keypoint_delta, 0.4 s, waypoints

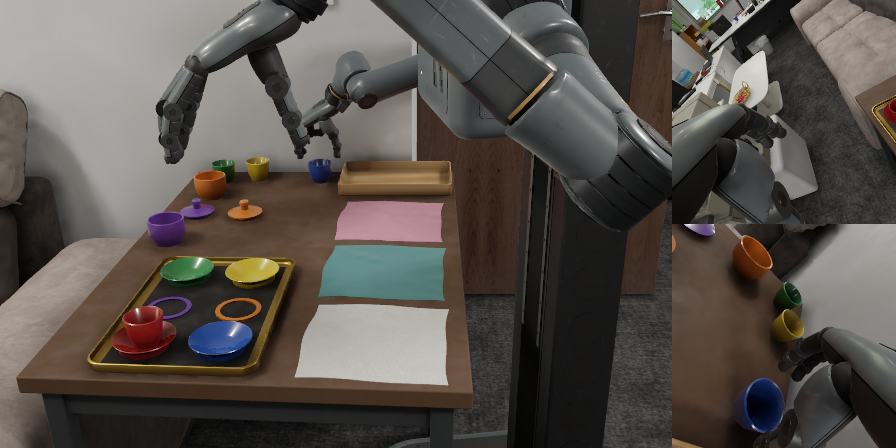R -61 511 1688, 8 98 19, -95 2 31, 72, tips 17 3 124, 28 91 125, 6 91 125, -13 40 67. L -103 195 702, 0 100 0, 100 0 9, 96, tips 17 13 122, 29 -106 123, 6 -107 125, -18 -107 121. Base. Camera 584, -2 38 92, 100 4 0

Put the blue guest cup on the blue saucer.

R500530499505499499496500502t500500500i500500500m500500500r500500500 L500500500 B500500500
